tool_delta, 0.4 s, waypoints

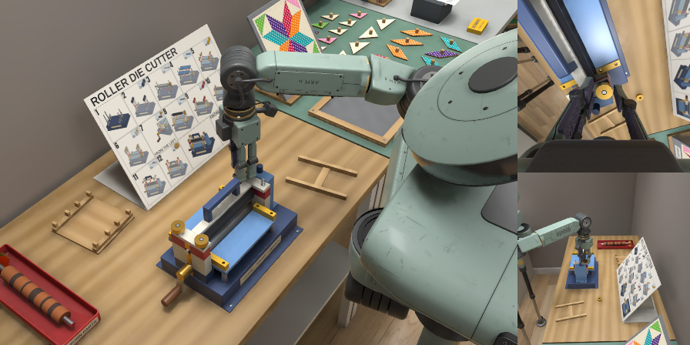R -33 845 920, 1 100 0, -50 0 86, 33. Base. Camera 1022, 0 68 73, 100 -1 0

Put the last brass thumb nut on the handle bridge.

R499502485500500497500 B500500500
